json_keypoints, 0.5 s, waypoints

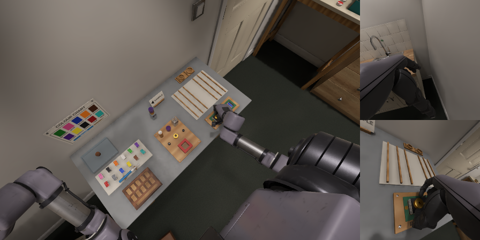R 297 -440 34, -1 -1 -100, 77 -64 -1, 19, tips 15 23 109, 23 70 110, 5 43 74, -11 40 66, -27 38 59. L 509 394 335, 40 14 -91, 12 -99 -10, 96, tips 15 12 123, 26 -105 124, 5 -106 125, -16 -106 122, -40 -102 103. Base. Camera 200 -39 887, 26 -26 -93, -71 -71 0
{"right": {"points": [298.4, -439.3, 154.2, 282.0, -427.6, 34.3, 312.0, -452.3, 34.1], "thumb": [15.1, 22.8, 108.7], "index": [23.0, 69.9, 109.9], "middle": [5.0, 43.3, 74.2], "ring": [-11.3, 40.3, 66.1], "little": [-27.1, 37.9, 59.0]}, "left": {"points": [461.8, 377.6, 443.8, 516.4, 336.9, 329.2, 502.1, 451.4, 340.4], "thumb": [15.0, 12.0, 123.1], "index": [25.9, -105.4, 124.4], "middle": [5.0, -106.2, 125.3], "ring": [-16.1, -106.4, 121.7], "little": [-39.7, -102.0, 103.2]}, "base": [0.0, 0.0, 0.000]}

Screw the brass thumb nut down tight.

{"right": {"points": [300.2, -439.8, 154.5, 281.3, -445.1, 34.6, 318.7, -434.4, 34.5], "thumb": [15.1, 22.1, 108.5], "index": [23.3, 70.4, 109.9], "middle": [5.0, 43.2, 73.8], "ring": [-11.5, 40.5, 65.5], "little": [-27.5, 38.3, 58.4]}, "left": {"points": [461.7, 377.3, 443.7, 516.5, 336.7, 329.2, 502.1, 451.3, 340.5]}, "base": [0.1, -0.1, 0.000]}
